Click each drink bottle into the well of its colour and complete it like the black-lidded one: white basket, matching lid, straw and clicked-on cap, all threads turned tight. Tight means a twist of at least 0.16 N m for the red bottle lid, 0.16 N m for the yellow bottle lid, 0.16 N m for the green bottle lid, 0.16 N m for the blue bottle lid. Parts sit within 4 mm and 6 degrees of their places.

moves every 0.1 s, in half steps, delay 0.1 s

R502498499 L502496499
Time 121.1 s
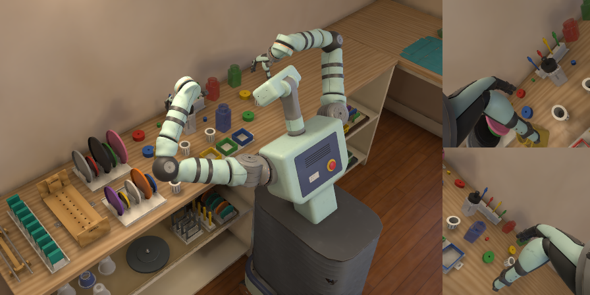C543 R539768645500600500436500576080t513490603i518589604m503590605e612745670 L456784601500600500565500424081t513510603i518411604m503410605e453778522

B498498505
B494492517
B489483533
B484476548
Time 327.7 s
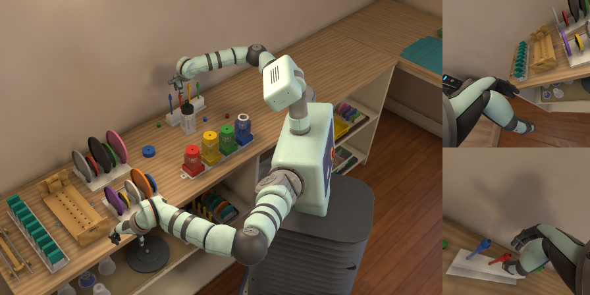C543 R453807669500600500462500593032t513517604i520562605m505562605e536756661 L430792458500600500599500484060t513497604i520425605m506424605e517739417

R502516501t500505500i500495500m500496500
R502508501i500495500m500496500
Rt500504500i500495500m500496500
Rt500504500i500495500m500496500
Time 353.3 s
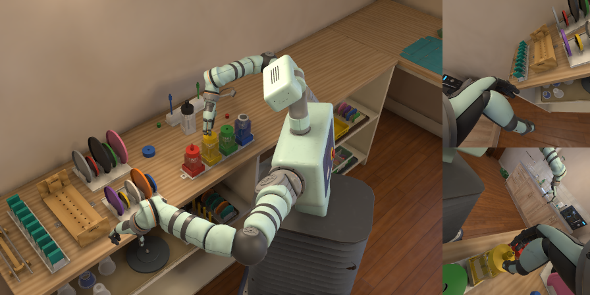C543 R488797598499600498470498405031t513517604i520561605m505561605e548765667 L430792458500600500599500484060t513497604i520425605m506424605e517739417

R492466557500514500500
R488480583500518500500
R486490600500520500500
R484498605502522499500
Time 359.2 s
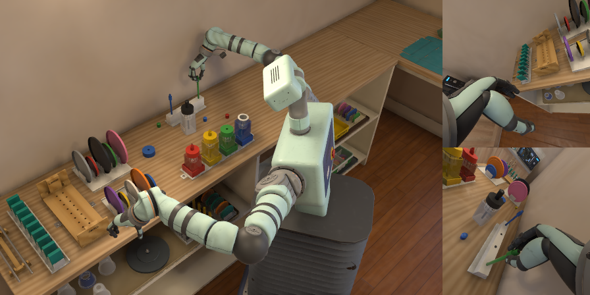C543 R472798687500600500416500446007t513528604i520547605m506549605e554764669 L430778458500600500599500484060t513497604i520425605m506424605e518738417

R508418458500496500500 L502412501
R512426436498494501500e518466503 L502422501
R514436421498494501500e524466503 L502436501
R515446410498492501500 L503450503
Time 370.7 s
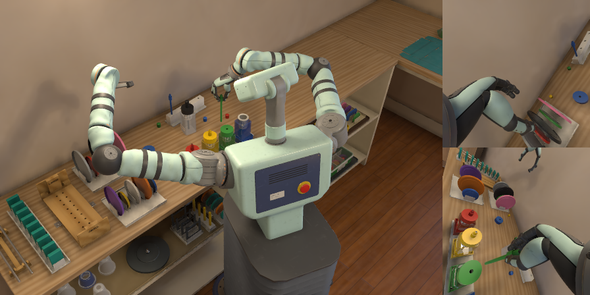C543 R499777617500600501401500513007t513528605i520547606m506549605e594749627 L397757582500600500548500413060t513497604i520425605m506424605e416740492

R525508480504500499500
R526512475506500498500
R521516479
R513516488502500499500
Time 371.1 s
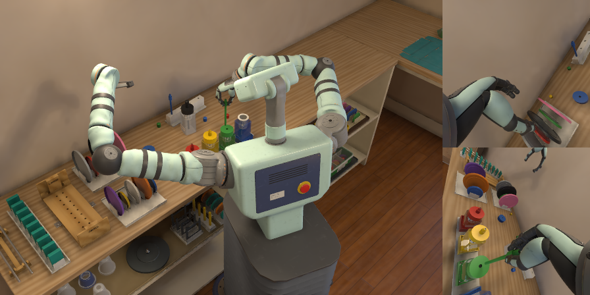C543 R504781613500600505401500513007t513528605i520547606m506549605e597749627 L398756581500600500548500413060t513497604i520425605m506424605e416740492

R507516496
R504514499
R504510499
R504506499
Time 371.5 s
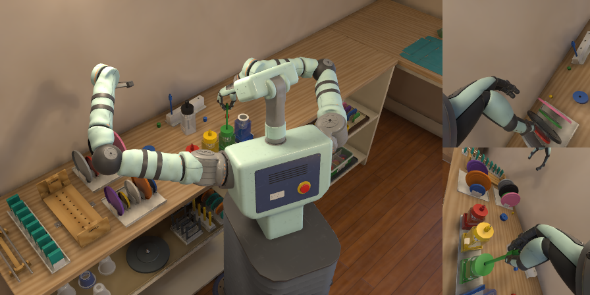C543 R505784612501600505401500513007t513528605i520547606m506549605e598751627 L397757582500600500548500413060t513497604i520425605m506424605e416740492

R502502499
hold
hold
R503506497
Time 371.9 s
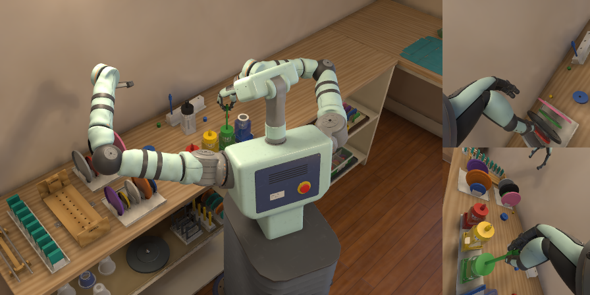C543 R504785613501600505401500513007t513528605i520547606m506549605e598752627 L398757581500600500548500413060t513497604i520425605m506424605e416740492

R503518497
R504536499
R502550499
R502560499
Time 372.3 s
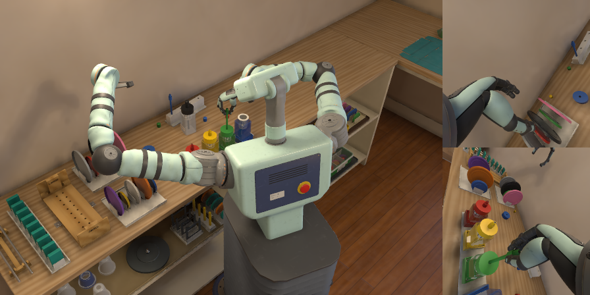C543 R504793612501600505401500513007t513528605i520547606m506549605e598757628 L398757581500600500548500413060t513497604i520425605m506424605e416740492

R504564499
R504554499
R502542499
R501530498
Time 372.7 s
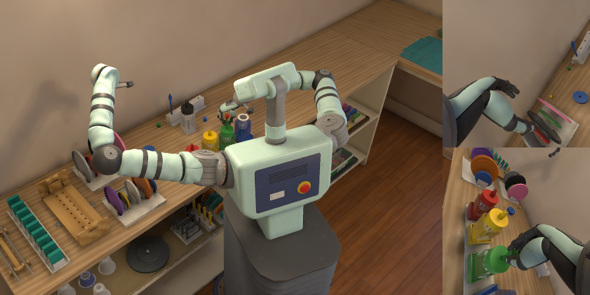C543 R504805613501600505401500513007t513528605i520547606m506549605e598765628 L398757582500600500548500413060t513497604i520425605m506424605e416740492

R503520497
R504512499
R502508499t501508497i499496498m500496498
R502504499500498500500t500503499i500499499m500498499
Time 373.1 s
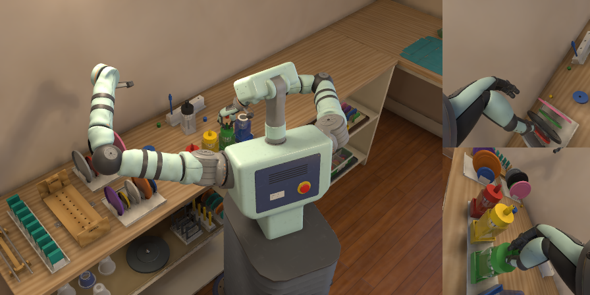C543 R504809612501600505401500513007t513528605i520547605m506549605e598768628 L398757581500600500548500413060t513497604i520425605m506424605e416740492

R504500499500496500500t500499500i500501500m500501500
R504498499500500500500t500499500i500502500m500502500
Rt500498500i500502500m500502500
R502498499500502500500t500497500i500503500m500502500
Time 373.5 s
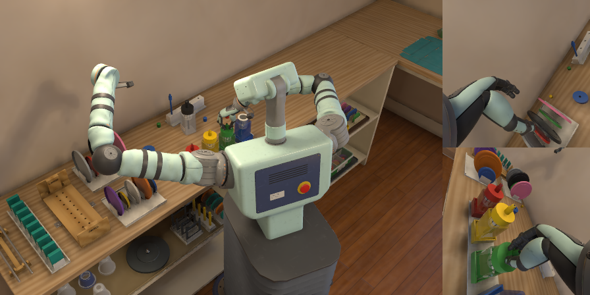C543 R505809612501600505401500512011t513526604i520548605m506551605e599768628 L398757581500600500548500413060t513497604i520425605m506424605e416740492

Rt500494500i500508500m500506500
Rt500488500i500515500m500510500
Rt500488500i500515500m500508500
Rt500490500i499512500
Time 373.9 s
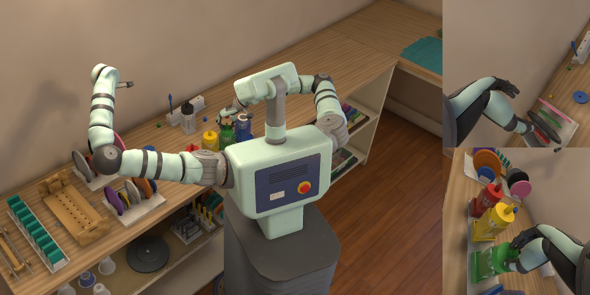C543 R505809613501600505401500513030t513517604i520560605m506559605e598768628 L398757581500600500548500413060t513497604i520425605m506424605e416740492

Rt500498500i499507500
R501496498t500503500i500499500 L504498499t500503500i500496500m500497500
R501486498t500505500i500495500 L510504505500496500500t500505500i500494500m500495500
R504470499 L517514514500490500500m500495500
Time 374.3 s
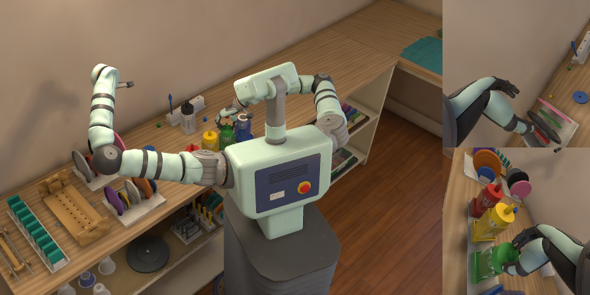C543 R504808612501600505401500513033t513516604i520564605m506561605e598767628 L398757582500600500550500413065t513500604i520422605m506422605e416740493

R506454500i500497500 L528528525500482500500
R512444505500504500500e508472500 L538542537500476500500
R534448517500512500500 L547554546501470502500
R559458530500518500500 L555562552501466502500
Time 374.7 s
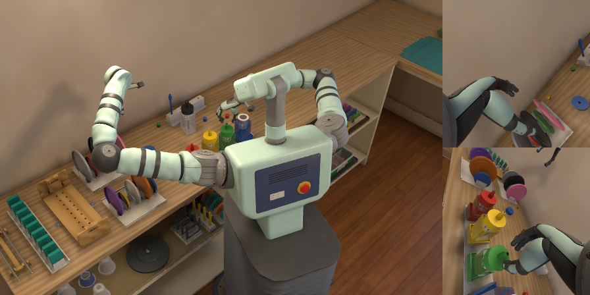C543 R508798614501600505401500517030t513518604i520561605m506561605e602761628 L405767590500600500564500423071t513502604i520419605m506419605e414743500

R580468543500524500500 L556568554500466500500
R590476550498530501500 L552574549500466500500
R595484551498532501500 L544582541500472500500
R597488550500532500500 L535588533502478499500
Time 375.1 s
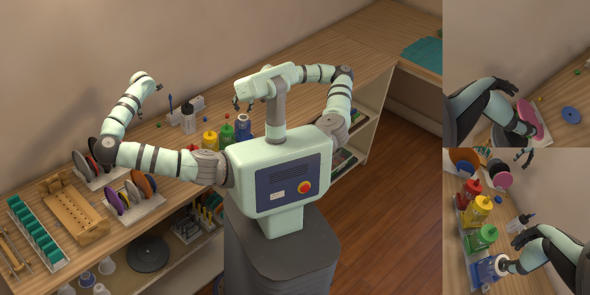C543 R526793625501600503407500538030t513518604i520561605m506561605e621755623 L416784601500600499581500441071t513502604i520419605m506419605e411751516

R596488548500530500500 L528594525502482499500
R596488548498530501500 L522596518500484500500
R596488548498532499500 L517600514500488500500
R595488546499532498500 L512598511501492502500
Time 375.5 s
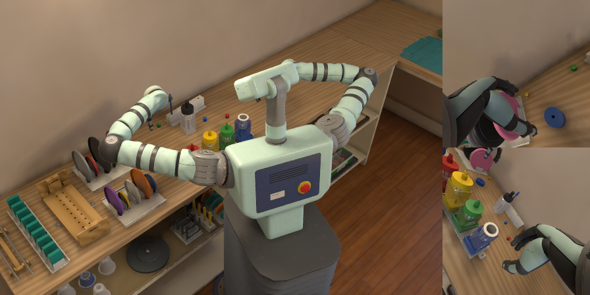C543 R547791636501600502419500558030t513518604i520561605m506561605e640751612 L421806606500600500587500451071t513502604i520419605m506419605e412761525

R595490546500532500500 L508592506
R597490546500532500500 L507580502502498499500
R599488543500532500500 L504566501502498499500
R598488541500530500500 L502548499
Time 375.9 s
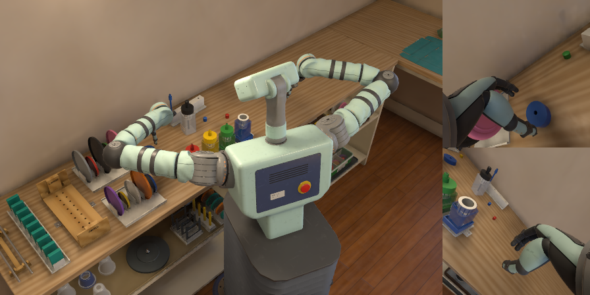C543 R569789646501600501435500576030t513518604i520561605m506561605e652746598 L422825607500600500588500453071t513502604i520419605m506419605e412771528

R598488541500530500500 L499532498
R598488541500532500500 L499518498500500500500
R598490541500532500500
R598492539500530500500
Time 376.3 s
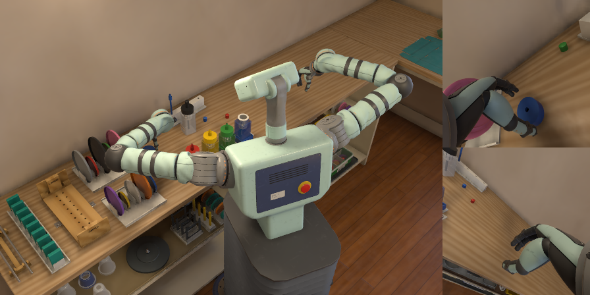C543 R591787656500600501455499589030t513518604i520561605m506561605e658742587 L422830607500600500588500453071t513502604i520419605m506419605e413773528

R592496535500528500500
R582502530500526500500 L501498498
R564510525500522500500
R545514518499514498500
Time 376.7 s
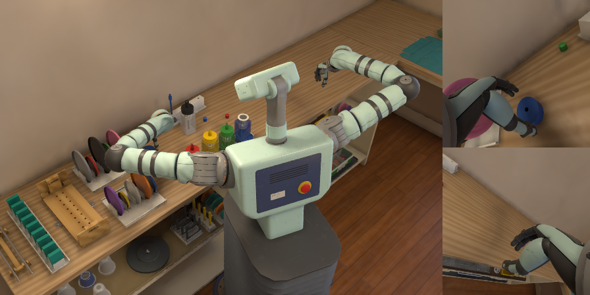C543 R608788663500600500473500596030t513518604i520561605m506561605e660739581 L422830607500600500588500453071t513502604i520419605m506419605e413773528

R526516509499508498500
R511512503502504499500
R504504499
hold
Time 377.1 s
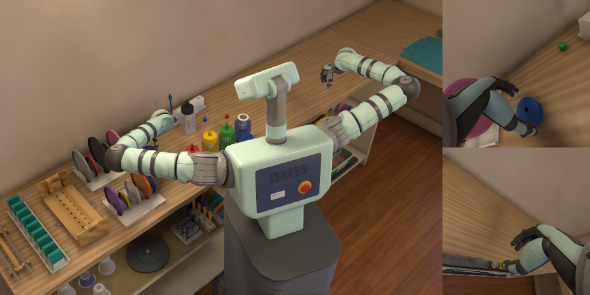C543 R612792664500600500477500597030t513518604i520561605m506561605e660739581 L422830607500600500588500453071t513502604i520419605m506419605e413773528

R499498496500500500500
hold
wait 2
R499494496 L498496499
L497498497
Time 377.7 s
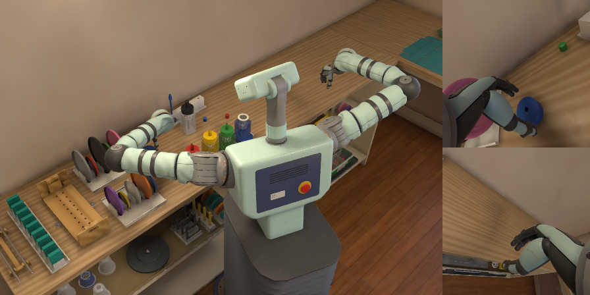C543 R612792664500600500477500597030t513518604i520561605m506561605e660739581 L422830607500600500588500453071t513502604i520419605m506419605e413773528

hold
hold
R499498498
L499504498
L501514498
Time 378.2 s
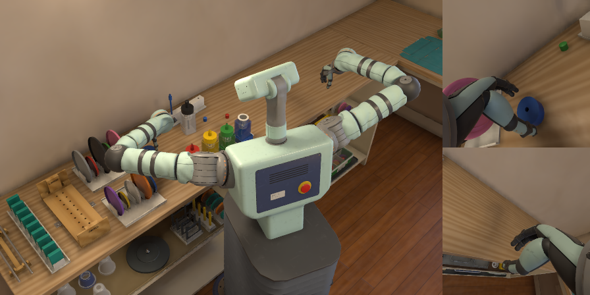C543 R612792664500600500477500597030t513518604i520561605m506561605e660739581 L422830607500600500588500453071t513502604i520419605m506419605e413774528

L501526496
L499530496t500496500i500502500m500503500
L499524498t500494500i500505500m500505500
L501514498
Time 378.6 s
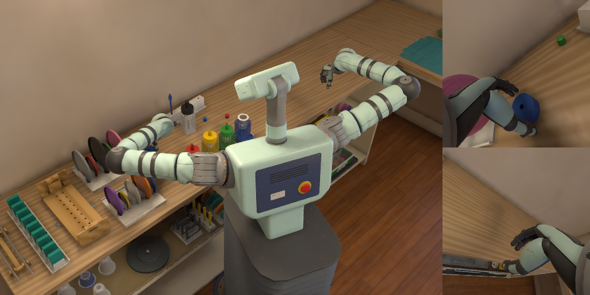C543 R612792664500600500477500597030t513518604i520561605m506561605e660739581 L422836607500600500589500453068t513500604i520420605m506420605e413777528

L501506498t500495500i500505500m500505500
Lt500495500i500505500m500505500
Lt500495500i500505500m500505500
Lt500495500i500505500m500505500
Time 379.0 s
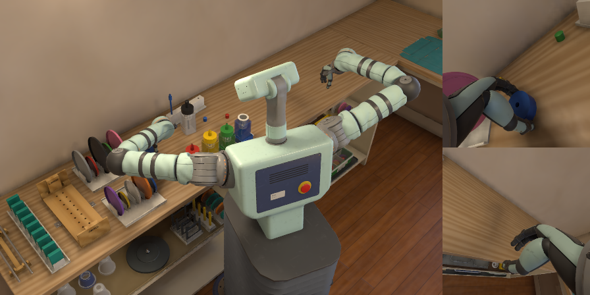C543 R612792664500600500477500597030t513518604i520561605m506561605e660739581 L422838607500600500589500453055t513494604i520427605m506426605e413778528

Lt500495500i500505500m500505500
Lt499500500i499500500m500502500
Lt500494500i499502500m500502499
Lt501487499i499505500m500505499
Lt501481498i500508499m500507498
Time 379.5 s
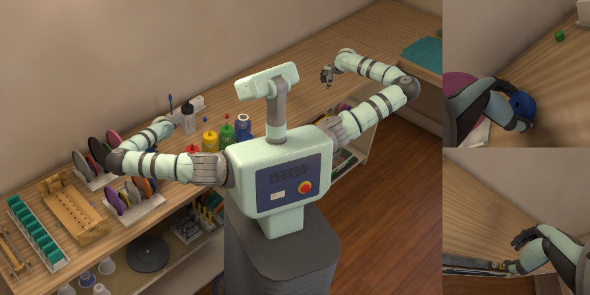C543 R612792664500600500477500597030t513518604i520561605m506561605e660739581 L422838607500600500588500453051t513492604i520429605m506429605e413778528

Lt501483498
L499496498t501483498i499509499m500509498
L499486498
L504474499
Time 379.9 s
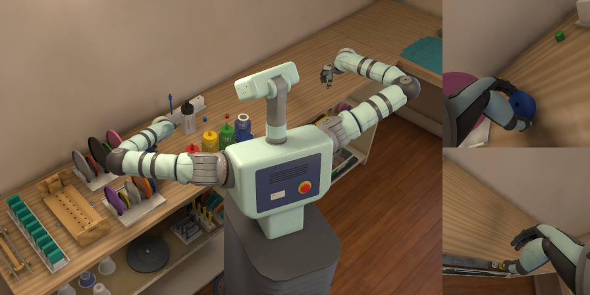C543 R612792664500600500477500597030t513518604i520561605m506561605e660739581 L422838607500600500588500453049t513491604i520430605m506430605e413777528

L520458502500502500500
L538446507500508500500
L562442511500512500500
L579446514500516500500
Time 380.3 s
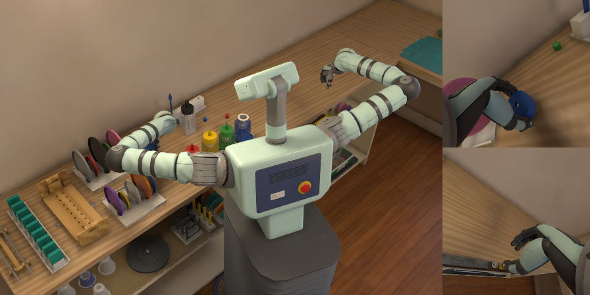C543 R612792664500600500477500597030t513518604i520561605m506561605e660739581 L428829608500600500587500450049t513491604i520430605m506430605e414773531

L589450517500518500500
L591454518500518500500
L593456518499518498500
L593458518499520498500
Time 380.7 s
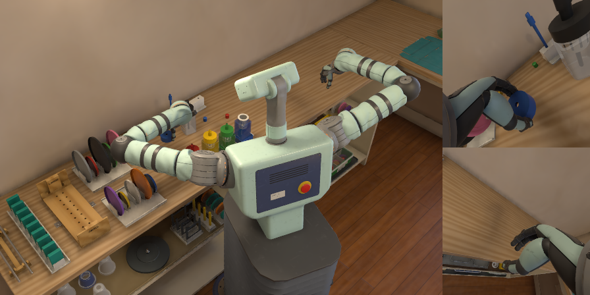C543 R612792664500600500477500597030t513518604i520561605m506561605e660739581 L448818612499600500579501439049t513491604i520430605m506430605e418771543

L591458518500520500500
L593458518500518500500
L593456518500518500500
L593456518500520500500
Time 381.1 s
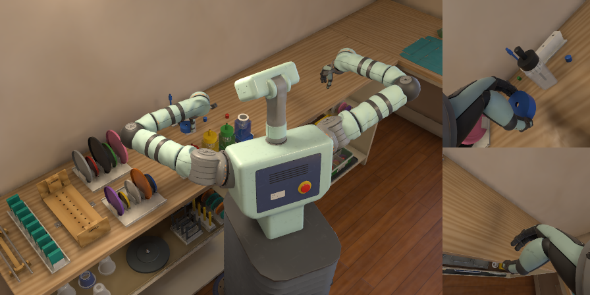C543 R612792664500600500477500597030t513518604i520561605m506561605e660739581 L468810617499600500570501428049t513491604i520430605m506430605e426766556

L591458518499520498500
L591458516499518498500
L593458516502518499500
L593460518502520499500
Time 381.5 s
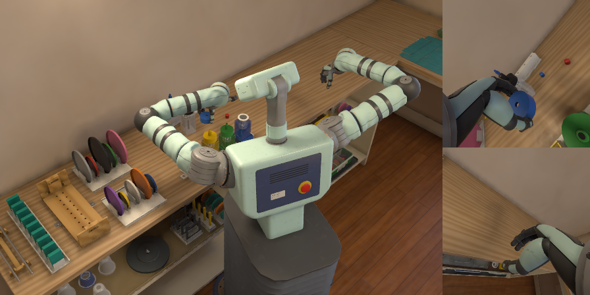C543 R612792664500600500477500597030t513518604i520561605m506561605e660739581 L489801621499600500559500419049t513491604i520430605m506430605e438759569

L593464518499520498500e566490547
L593470516499520498500e567498542
L588480515501518498500e565504537
L577492514502516499500e559512530
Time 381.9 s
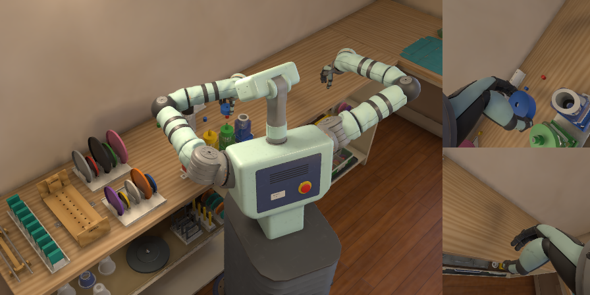C543 R612792664500600500477500597030t513518604i520561605m506561605e660739581 L510794626499600499546500411049t513491604i520430605m506430605e453757578

L557510510502512499500
L537522505502508499500
L519522501
L506516498501502498500
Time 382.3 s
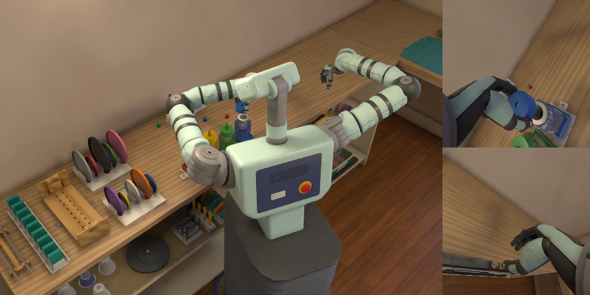C543 R612792664500600500477500597030t513518604i520561605m506561605e660740581 L521797628499600500539500408049t513491604i520430605m506430605e460761581

hold
L499500496
hold
hold
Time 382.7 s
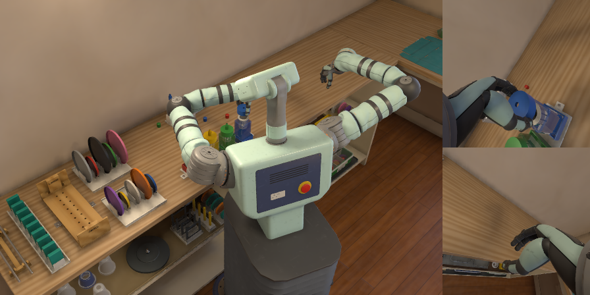C543 R612792664500600500477500597030t513518604i520561605m506561605e660740581 L522799628500600500538500408049t513491604i520430605m506430605e460762581

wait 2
L497496497
hold
L497496497
hold
L499496496
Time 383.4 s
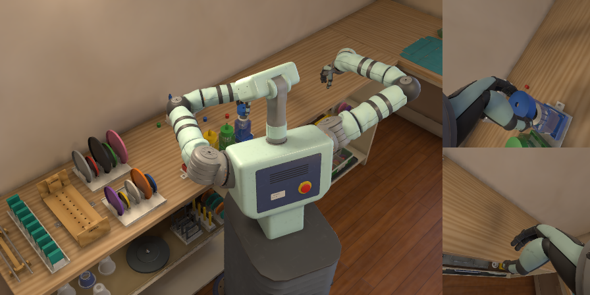C543 R612792664500600500477500597030t513518604i520561605m506561605e660740581 L522799628500600500538500408049t513491604i520430605m506430605e460762581

hold
L499498496501500502500
L500498494502500501500i500509500m499509500
L502500493507500502500
L500500492509500503500
L499502490509500503500
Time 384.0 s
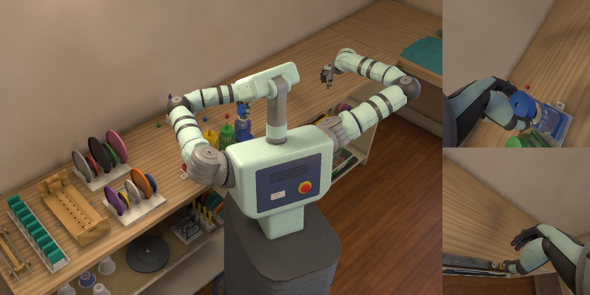C543 R612792664500600500477500597030t513518604i520561605m506561605e660740581 L522800628498600504538504408048t513491604i521430606m505430606e460762581

L501504489511500503500
L502504491511500503500
L502506491509500503500
L502510491509500503500
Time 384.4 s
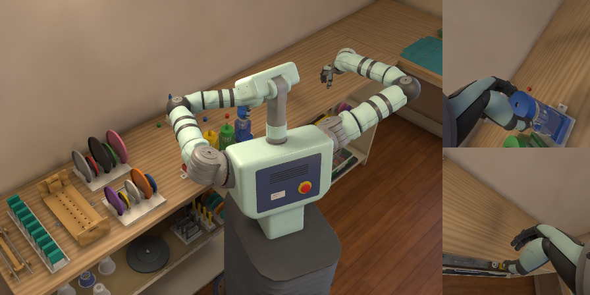C543 R612792664500600500477500597030t513518604i520561605m506561605e660740581 L522801627496599512538512408048t513491604i521430606m505430606e460762581

L500512494507500504500
L498512494
L499508496502500499500
L498506501
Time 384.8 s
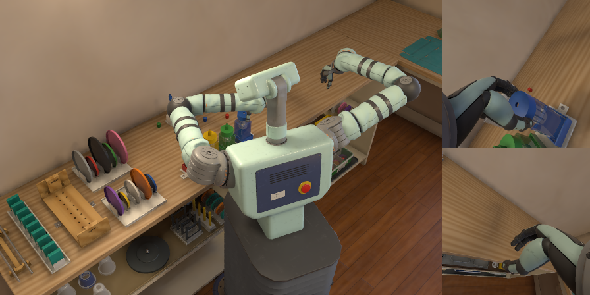C543 R612792664500600500477500597030t513518604i520561605m506561605e660740581 L522804626494599516538517409048t513491604i521430606m505430606e460764581

L495504506
L494502508496500499500
L495502506490500495500
L497500503485500492500
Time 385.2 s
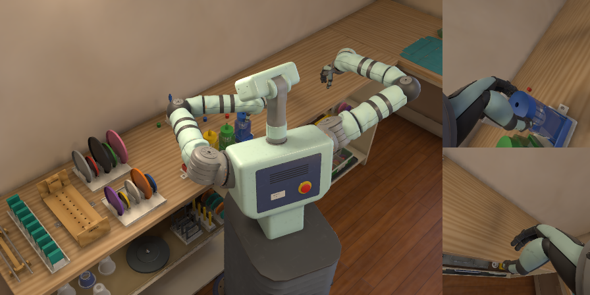C543 R612792664500600500477500597030t513518604i520561605m506561605e660740581 L522806628495599514538514409048t513491604i521431606m505430606e460766581

L495500504483500493500e498516499
L496502501483500493500
L499502498488500495500
L501498496495500497500
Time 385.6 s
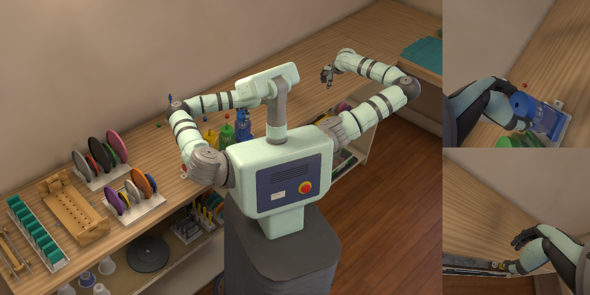C543 R612792664500600500477500597030t513518604i520561605m506561605e660740581 L521807628501600501538501408048t513491604i521431606m505430606e459768581

hold
hold
L499498496
hold
hold
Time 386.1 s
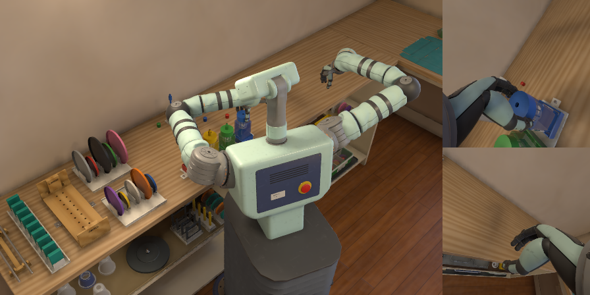C543 R612792664500600500477500597030t513518604i520561605m506561605e660740581 L522807628501600500538500408048t513491604i521431606m505430606e459768581

L499498496t500481497m500509498
L499500496t501479497i499509499
L499502496
L499500498500504500500m500510498
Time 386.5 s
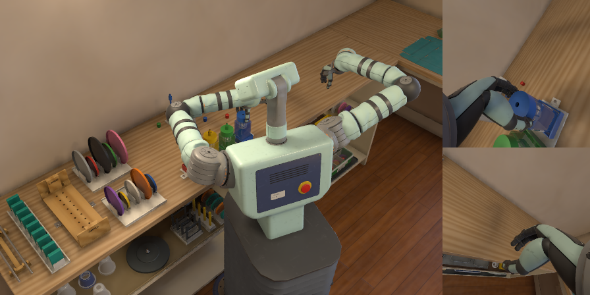C543 R612792664500600500477500597030t513518604i520561605m506561605e660740581 L522807628501600500538500408048t513491604i521430606m505430606e459768581

L497500497500524500500
L497500497500548500500
L499500498500576500500
L499500498498596499500
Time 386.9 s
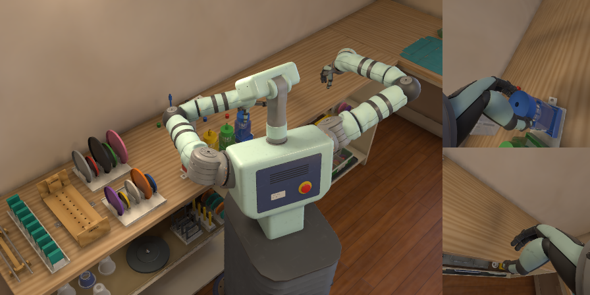C543 R612792664500600500477500597030t513518604i520561605m506561605e660740581 L522807628501600499505499400048t513491604i521430605m505430606e453775578

L498500499499604498500
L498500499500606500500
L499500498500606500500
R499496498 L499500498499606498500e511528497
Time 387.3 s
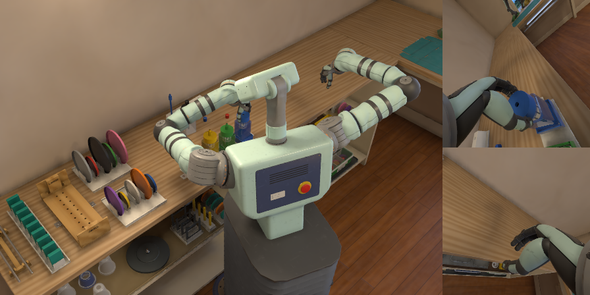C543 R612792664500600500477500597030t513518604i520561605m506561605e660740581 L522808628499600498432498426048t513491605i521430605m505430606e447784572

L499500498499606498500
L500500500499606498500
L500500500499606498500
L499500498500602500500t499480497
